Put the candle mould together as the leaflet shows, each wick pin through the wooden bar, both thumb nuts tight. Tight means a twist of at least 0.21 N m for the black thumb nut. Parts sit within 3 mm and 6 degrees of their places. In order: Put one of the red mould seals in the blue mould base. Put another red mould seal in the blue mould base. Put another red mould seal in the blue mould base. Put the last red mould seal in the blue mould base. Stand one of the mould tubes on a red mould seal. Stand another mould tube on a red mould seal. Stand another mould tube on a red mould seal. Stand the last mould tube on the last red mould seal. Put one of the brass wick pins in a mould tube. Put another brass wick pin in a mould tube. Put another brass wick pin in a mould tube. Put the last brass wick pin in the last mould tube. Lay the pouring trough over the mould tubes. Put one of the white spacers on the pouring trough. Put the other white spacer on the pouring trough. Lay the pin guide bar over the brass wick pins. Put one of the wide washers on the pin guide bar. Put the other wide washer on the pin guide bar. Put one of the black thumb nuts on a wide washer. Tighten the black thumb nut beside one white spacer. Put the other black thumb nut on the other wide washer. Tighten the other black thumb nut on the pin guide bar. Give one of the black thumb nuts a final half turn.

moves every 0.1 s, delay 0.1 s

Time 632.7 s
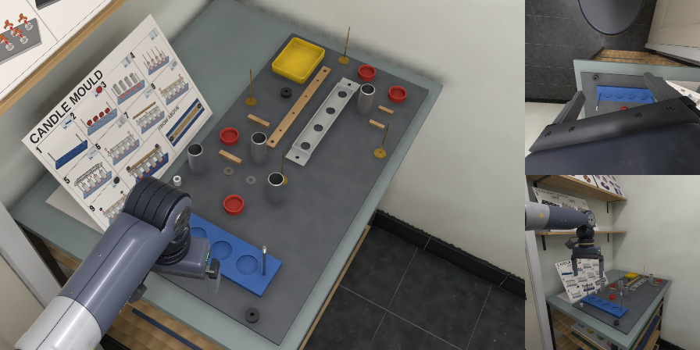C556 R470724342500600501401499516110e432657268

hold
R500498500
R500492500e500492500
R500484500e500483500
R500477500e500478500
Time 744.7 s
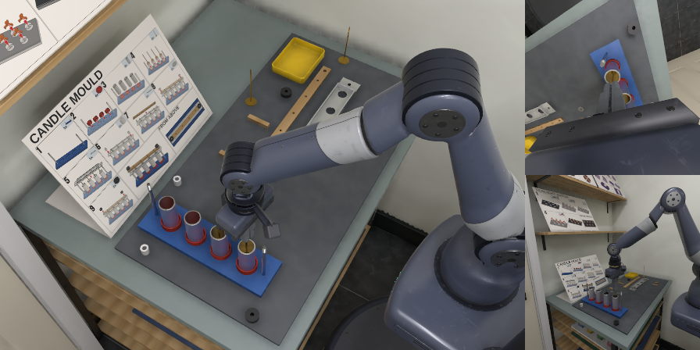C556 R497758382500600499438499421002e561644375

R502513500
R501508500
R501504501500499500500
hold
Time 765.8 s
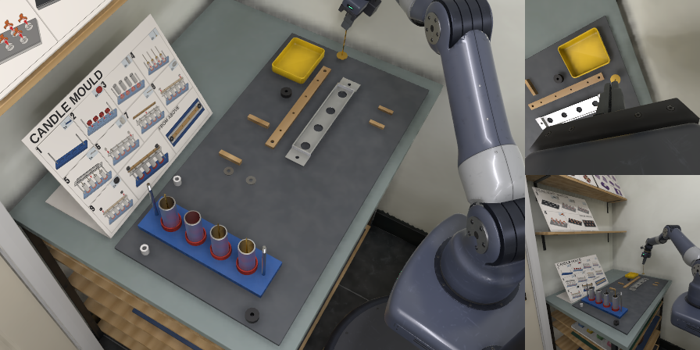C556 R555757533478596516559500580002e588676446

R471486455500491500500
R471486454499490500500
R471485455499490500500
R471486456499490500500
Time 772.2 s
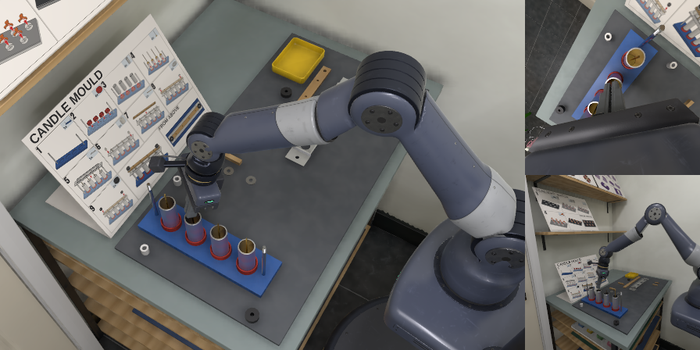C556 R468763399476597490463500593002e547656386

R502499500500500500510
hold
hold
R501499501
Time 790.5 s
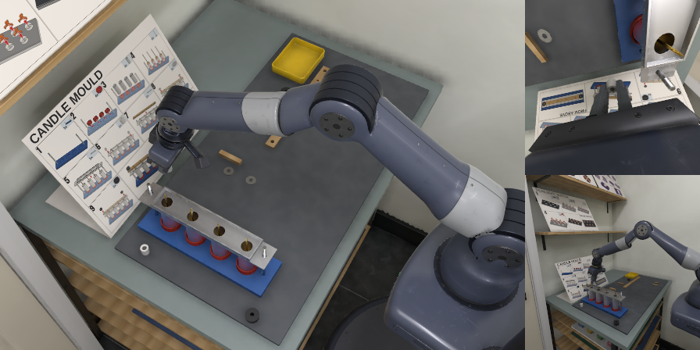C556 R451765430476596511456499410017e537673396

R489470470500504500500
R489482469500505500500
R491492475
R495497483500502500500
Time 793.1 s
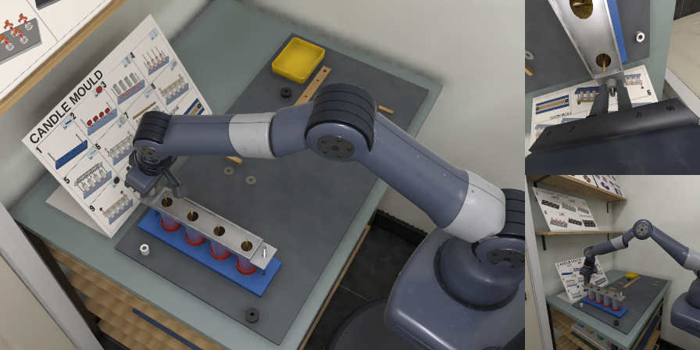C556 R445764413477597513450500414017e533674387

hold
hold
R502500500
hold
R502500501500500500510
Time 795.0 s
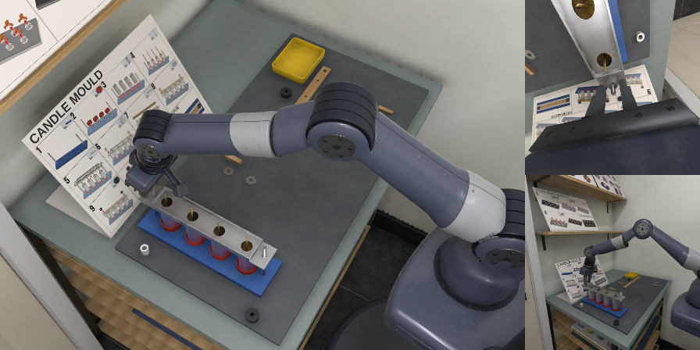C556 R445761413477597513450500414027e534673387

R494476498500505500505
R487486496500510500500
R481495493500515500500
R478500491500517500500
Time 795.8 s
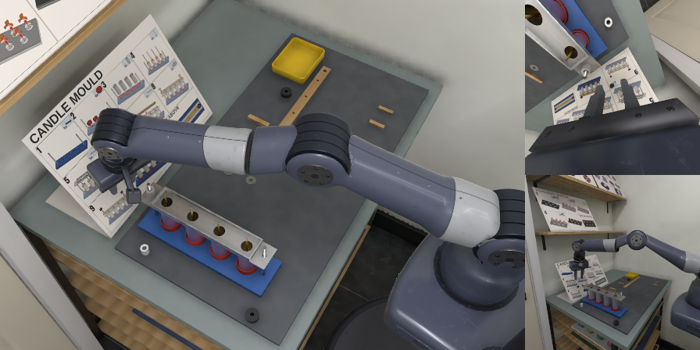C556 R432752408483597519423499436032e525688383

R501518485500517500500
R508522484500518501500
R514526482500518501500
R518529481500518500500
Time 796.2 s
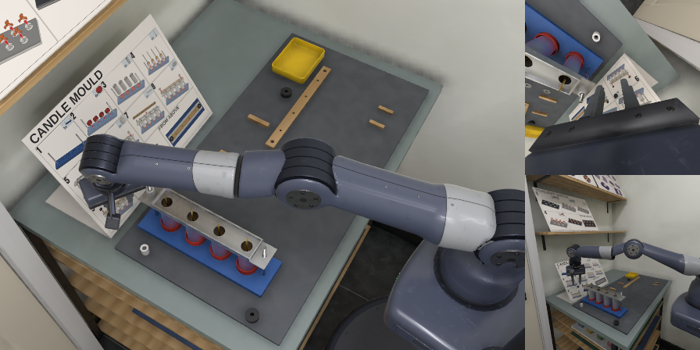C556 R432760402489597523409500458032e522696378

R521532481500517500500
R520534483500515500500
R517533486500512500500
R510528491500508500500
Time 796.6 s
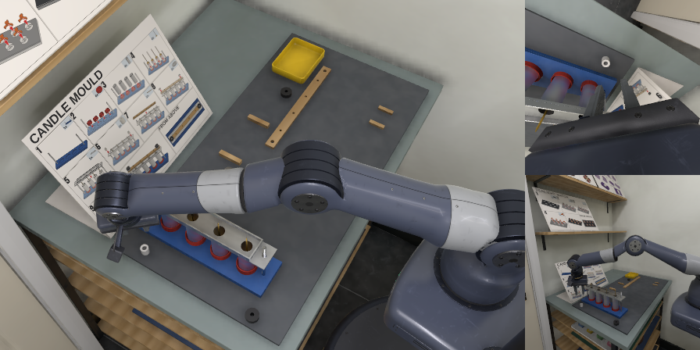C556 R440774394495597525402500482032e523692374

R505519497
R502510500
hold
hold
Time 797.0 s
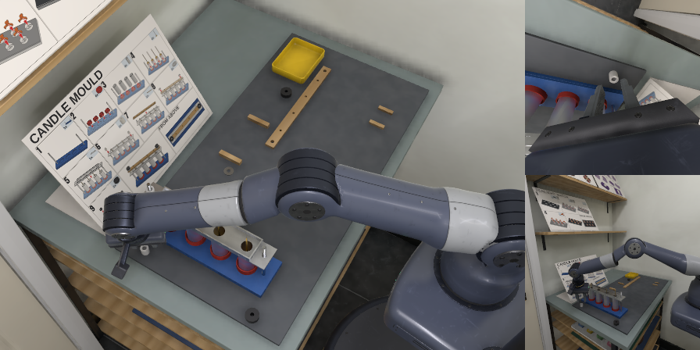C556 R442784392497597525401500489032e522695373

hold
R500503501
R499508502
R499512502
R499511501
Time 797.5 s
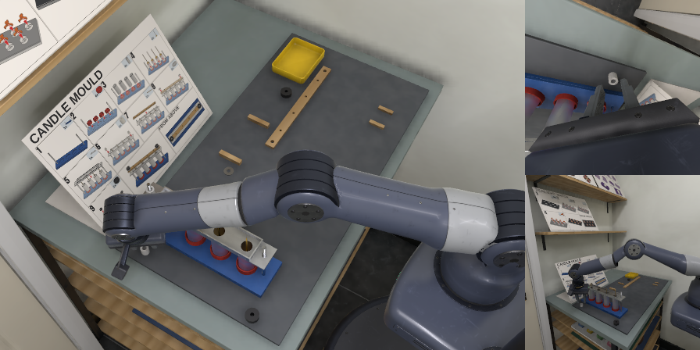C556 R442786392497597525401500489032e521697373

R500510501
R501507501
R501503500
hold
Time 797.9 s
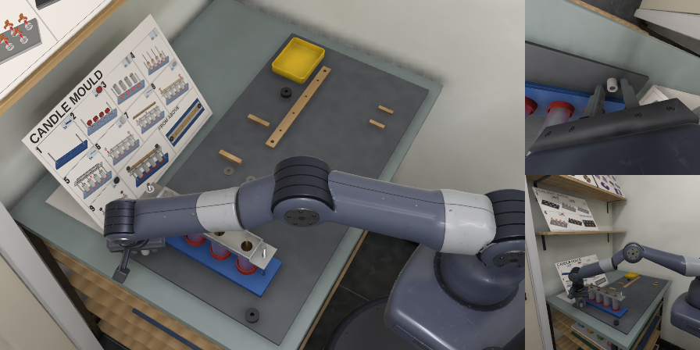C556 R441790392497597525401500489032e520701373

hold
R501499500500500500481
hold
hold
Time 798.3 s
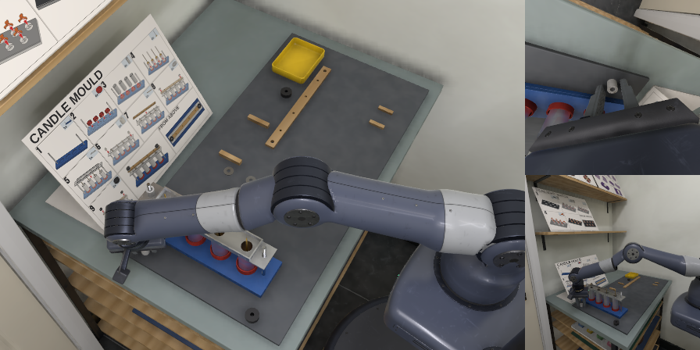C556 R441790392497597525401500489026e520701373

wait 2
R502499501500500500495
hold
R501499500
hold
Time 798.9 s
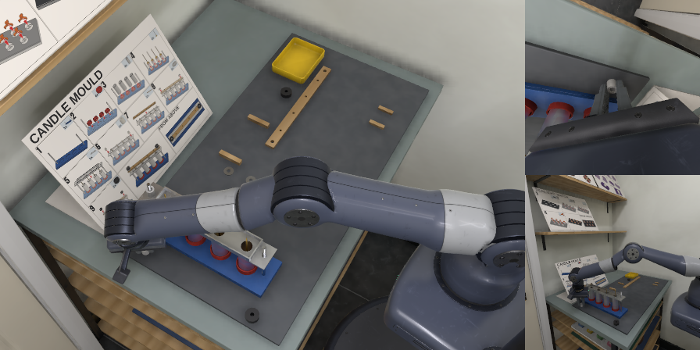C556 R441791392497597525401500489016e520701373

R501498500
R502495500
R502490500
R503481500500499501500
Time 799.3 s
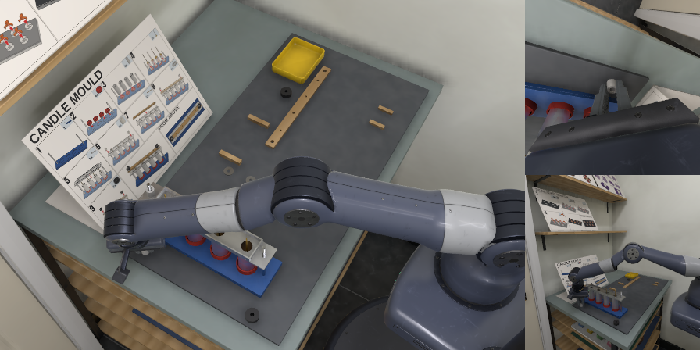C556 R441790392497597525401500489016e520701373

R506473499500498500500
R514467497500495500500
R522464495500491500500
R528460494500489500500
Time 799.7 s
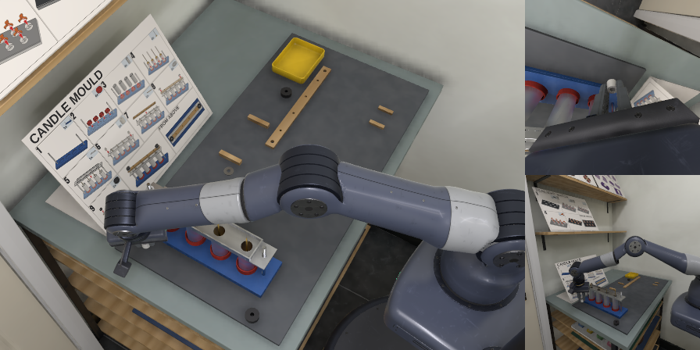C556 R444780392496597525401500485016e524690373

R531460494500488499500
R531461494500488499500
R532461493499487500500
R535463492499486500500
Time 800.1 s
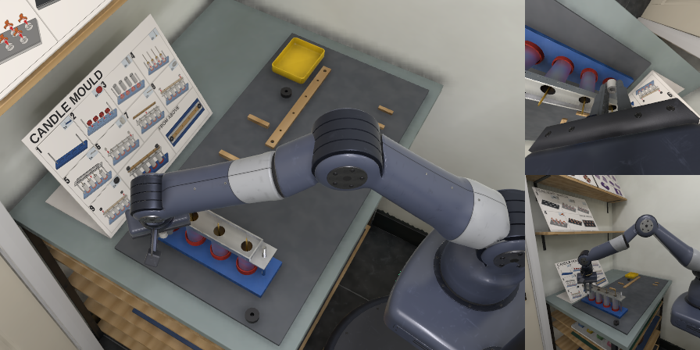C556 R456763389491597524405500468016e536668372

R537467492500485499500
R540473491500484499500
R542480490500484499500
R542488491500483500500
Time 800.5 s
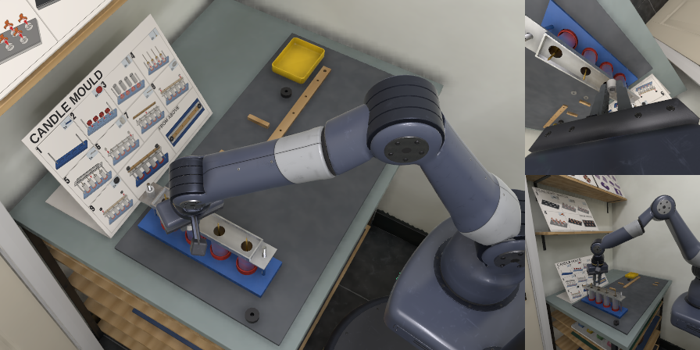C556 R472750385486597521415499448016e552650370

R542495491500483500500
R543502491500483499500
R542506490500483499500
R540509491500484500500
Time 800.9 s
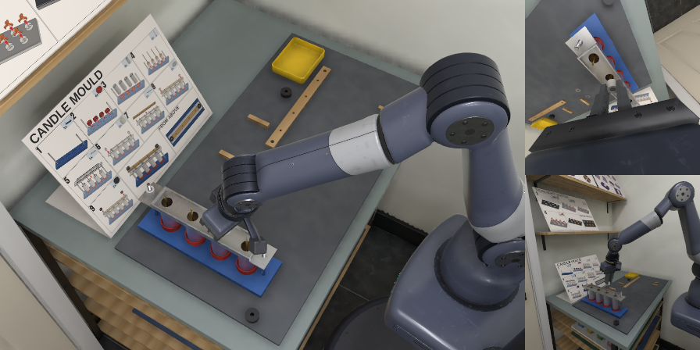C556 R490747381481597518431500428016e568640370

R534510493500486500500
R525508495499490500500
R516505496499494499500
R508502499
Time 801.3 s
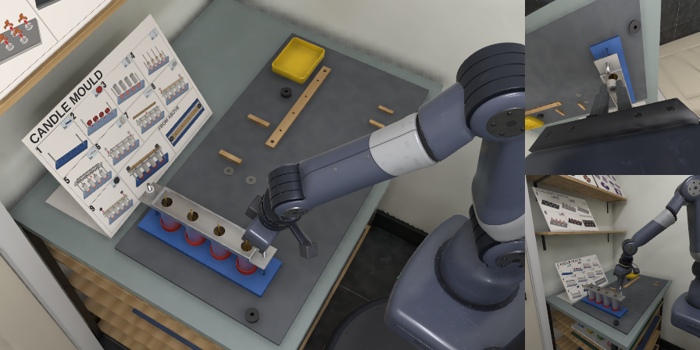C556 R504751378477597513447499415016e577636369

R503500500500499500500
hold
hold
hold
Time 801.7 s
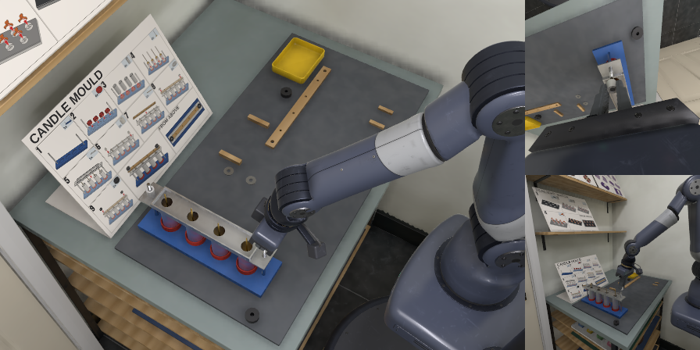C556 R506752377478597512449499414016e578636369

hold
R500500501
R500501501
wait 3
R501503500
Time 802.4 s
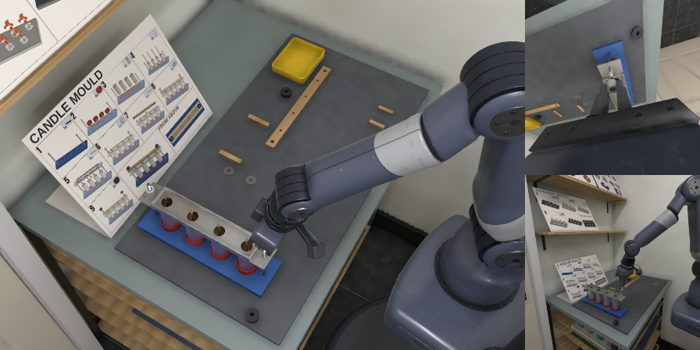C556 R506752377478597512449499414016e578636369

R501507501
R500507501
R500505501
R501504500
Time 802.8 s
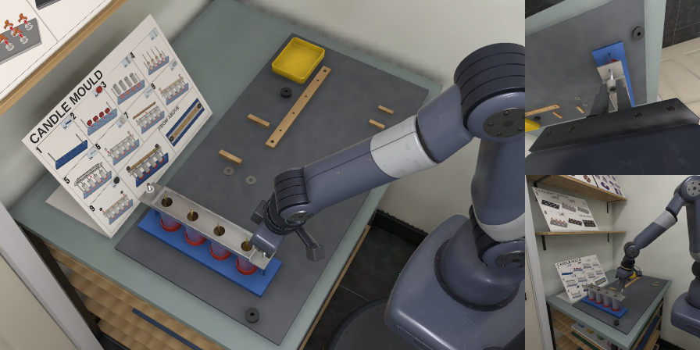C556 R506755378478597512449499414016e576636369

R501504500
hold
hold
hold
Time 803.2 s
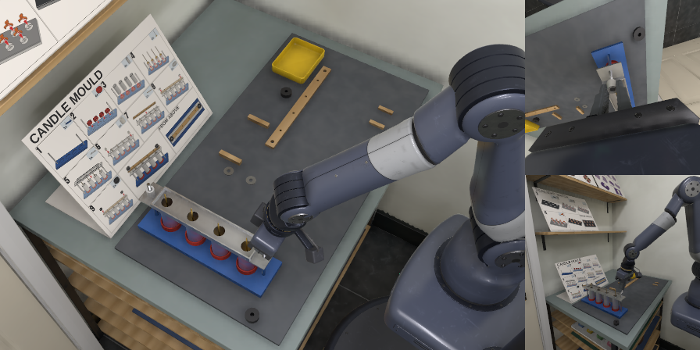C556 R506756377478597512449499414016e575637369

R501507501
R501515501
R501518500
R501516500
R501511501
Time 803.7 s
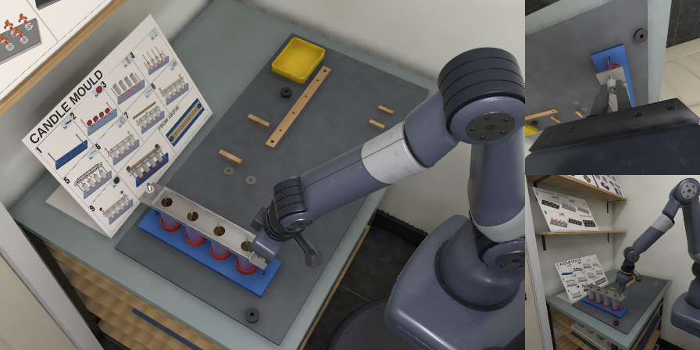C556 R506761377478597512449499414016e571639369

R501507501
hold
hold
hold
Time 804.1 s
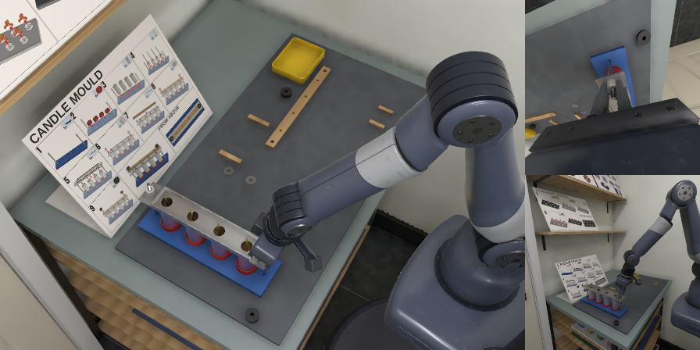C556 R506765377478597512449499414016e568640369

R501501501500500500511
hold
hold
R501499500
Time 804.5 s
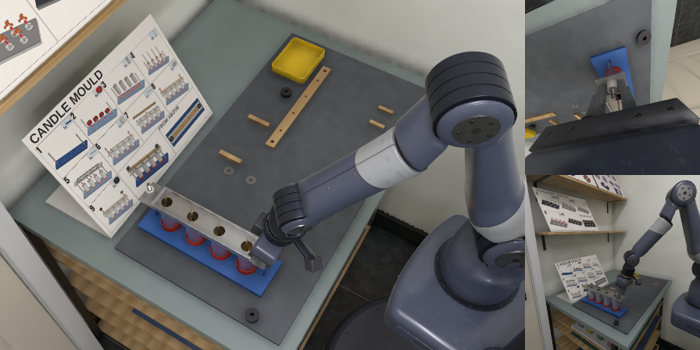C556 R506765378478597512449499414027e568640369

hold
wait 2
R501495501
R501489501
R501480501
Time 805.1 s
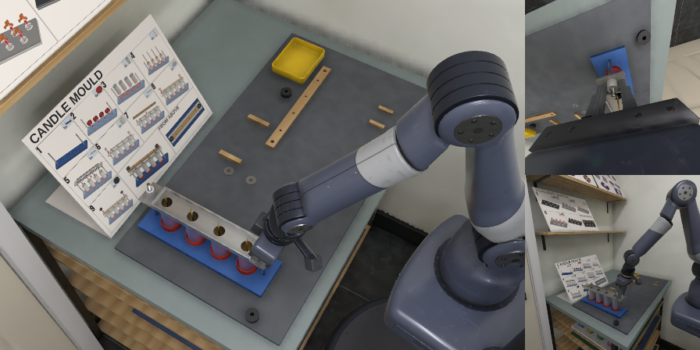C556 R506764378478597512449499414027e568640369

R502474503500501500500
R504476515500506499500
R506482528499510498513
R509489539498514498500
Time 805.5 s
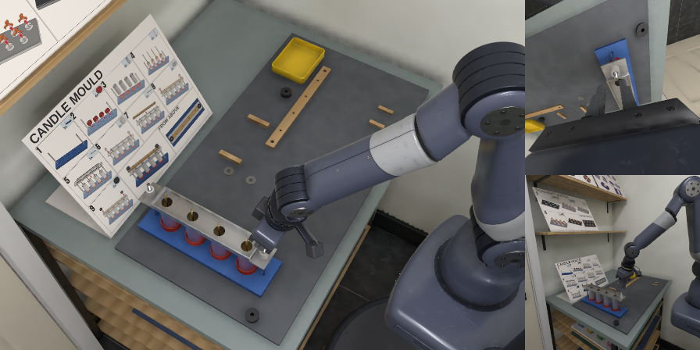C556 R507754382479597514445500417027e576637370

R511494546498517498500
R511495549498518498500
R511495548498518498500
R511496548499518498500
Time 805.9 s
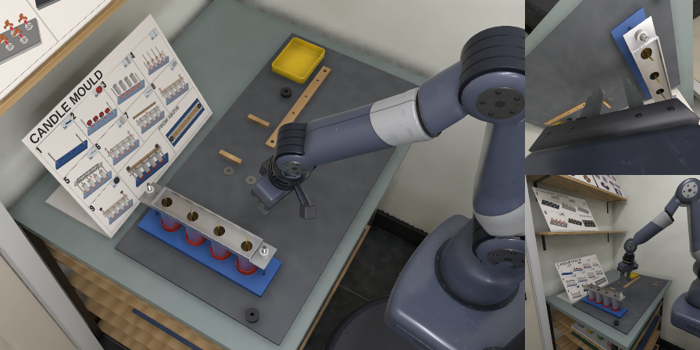C556 R511752401486598514426499433040e578636376

R511497548499518498500
R511500548498518498500
R511502547498518499500
R511505548498518499500
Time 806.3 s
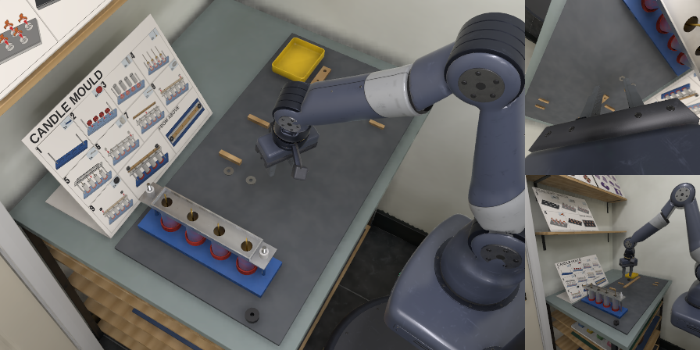C556 R515751421492599514411499455040e576638384

R510508548498518499500
R511511548497518499500
R511514547497518499500
R510517546498518499500
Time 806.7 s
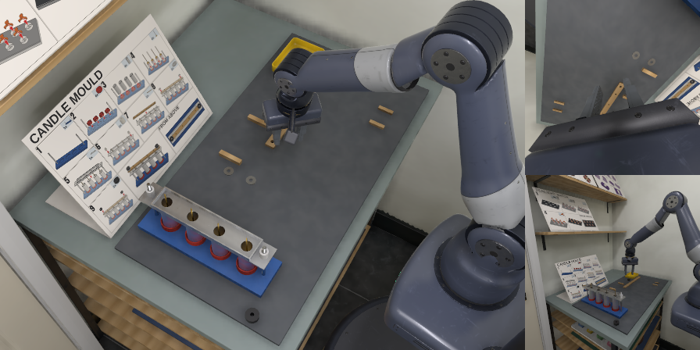C556 R519755442497599511402499481040e572642395

R510520545498518500500
R510522545498517500500
R510525545498517500500
R509527544498517501500
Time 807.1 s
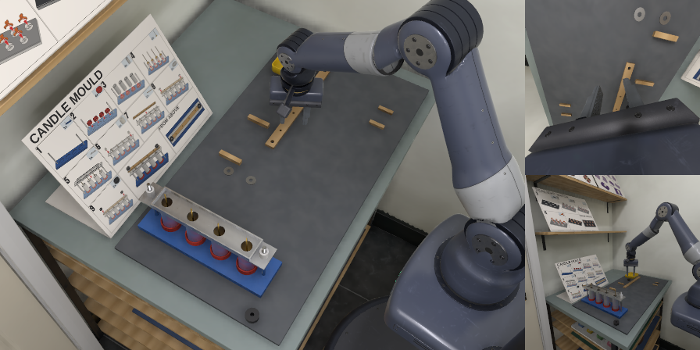C556 R523764462500600507400500508040e568651410

R509527543498517501500
R509527543498517501500
R509526542498516501500
R509525540498515501500
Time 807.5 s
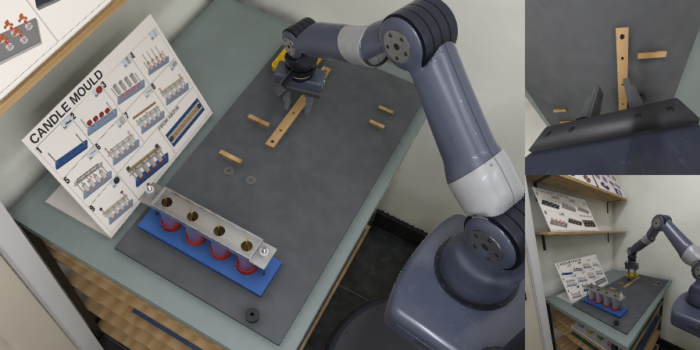C556 R526776481501600502406500533040e565664425

R508522535499513501500
R506516526499510501500
R503509516500506501500
R502504507500503501500
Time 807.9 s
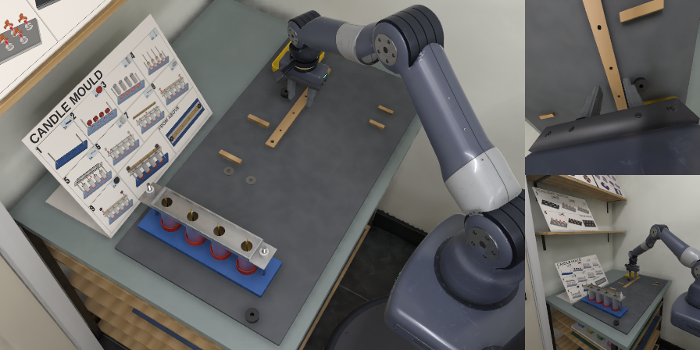C556 R529785495500600499413500549040e565678436

hold
hold
hold
hold
hold
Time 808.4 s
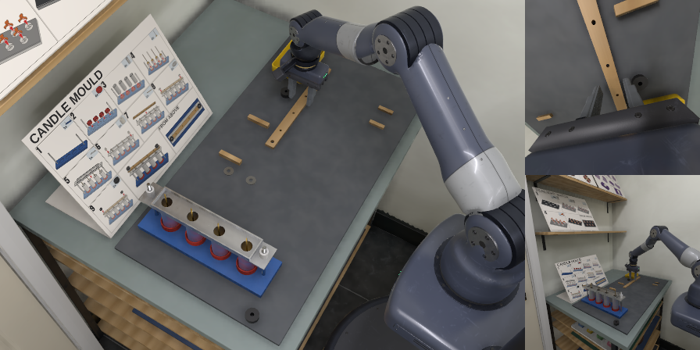C556 R529785496499600500414499550040e566679437

R500498498
hold
hold
hold
R500507500
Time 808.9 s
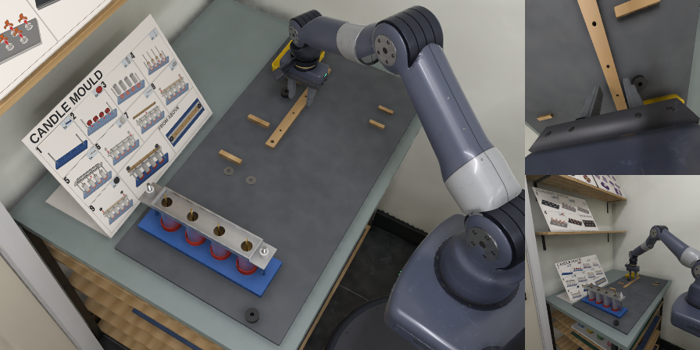C556 R529785496499600500414499550040e566679437

R500514500
R500516500
R500512500501501500500
R501507499
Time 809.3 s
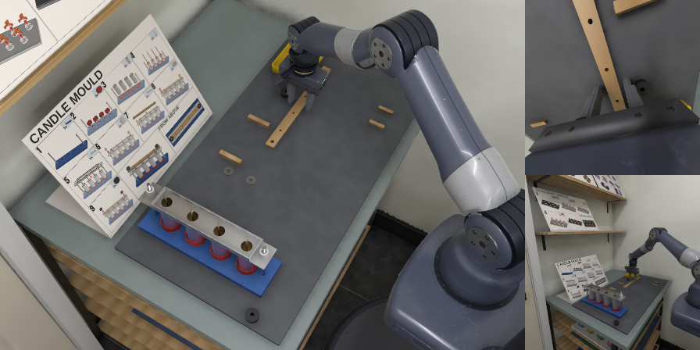C556 R528791496499600500414499551040e565682439

R501502499
hold
R501499500500500500476
hold
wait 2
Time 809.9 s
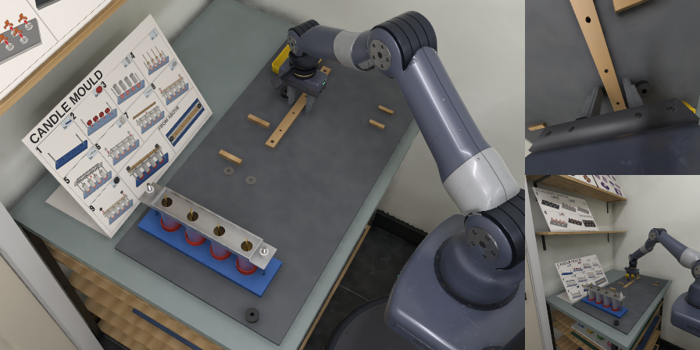C556 R528792496499600500414500551040e564683439

R500499499
hold
hold
hold
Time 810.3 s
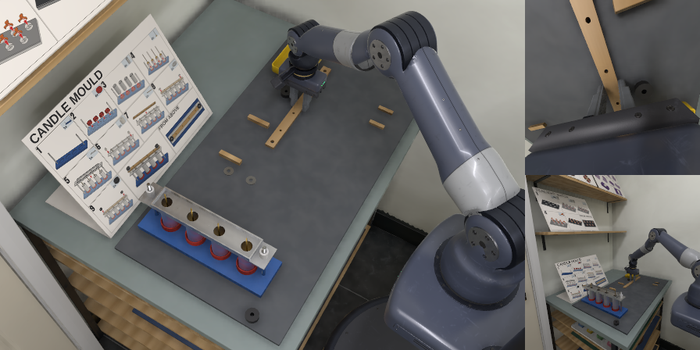C556 R528792496499600500414500551023e564683439

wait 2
R501494500500500500490
R500488499500499500500
R499480495500498500500
R496474489500496500500
R489472478500490500500
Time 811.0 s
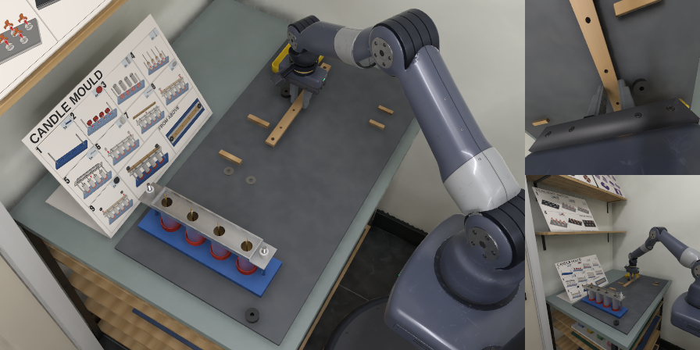C556 R528788495499600500413500550023e565680437

R483474467500485500500
R479474460500483500500
R479474458500482500500
R479474457499482500500
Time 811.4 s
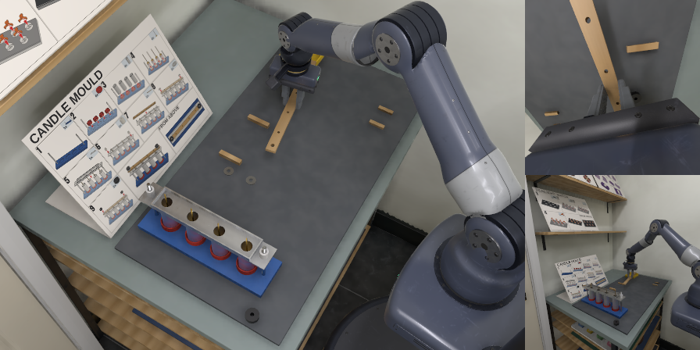C556 R521776483499600501405499532023e563669428

R479474458499482500500
R479475458499481500500
R479477458500481500500
R480480458500482500500
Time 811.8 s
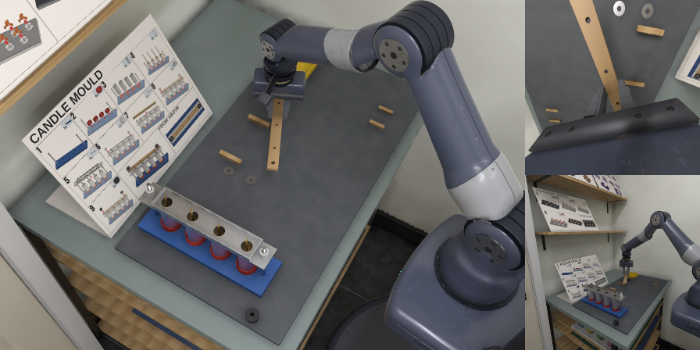C556 R512766465499600500400499505023e561659416

R480482458499482500500
R480484459499482500500
R479486458500482500500
R479489458500482500500
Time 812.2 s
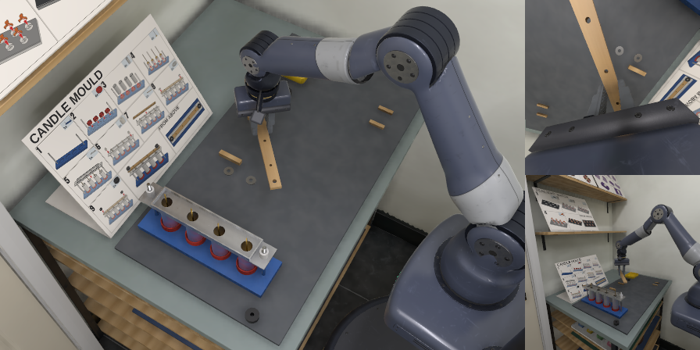C556 R503758447500600500403500477023e560654405

R479491458499481500500
R479493459499481500500
R479494459500482501500
R480497459500482501500
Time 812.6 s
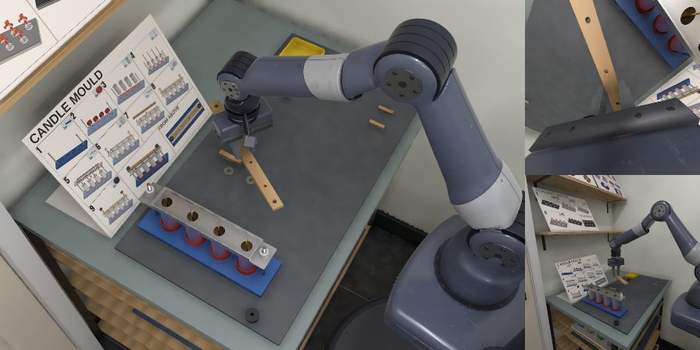C556 R494754428500600500413500451023e557652396

R480498459500482500500
R479499459499482500500
R480499460499482500500
R482500462500483500500
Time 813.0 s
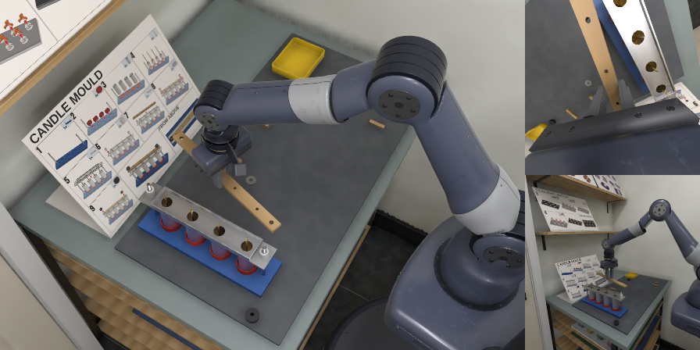C556 R484753410500600500429500429023e553652388

R483499466500485500500
R488499475500489501500
R493499484499493501500
R498499493
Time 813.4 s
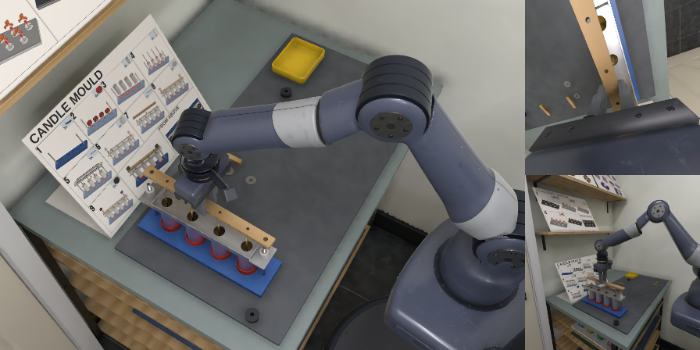C556 R477754396500600500447500415023e549654381

R500499498500499500500
hold
hold
hold
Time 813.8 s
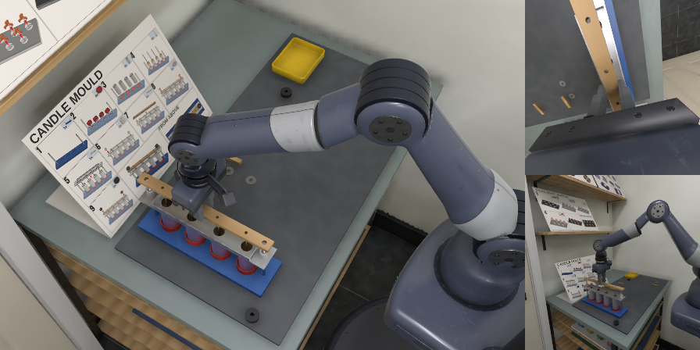C556 R476754394500600500449500414023e548654380

hold
R502499502
R503499502
hold
hold
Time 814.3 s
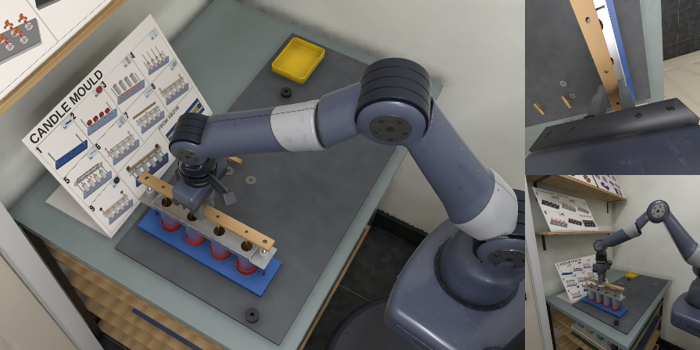C556 R476754395500600500449499414023e548654381

hold
R501503501
R501507501
R501507500
R501505500
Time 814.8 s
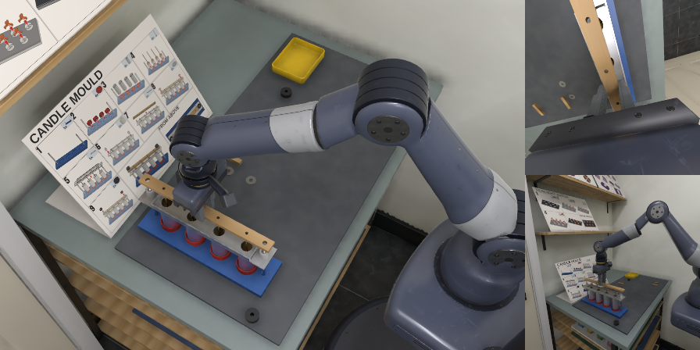C556 R476756395500600500449500414023e548655381

R501504500
R502504500
hold
hold
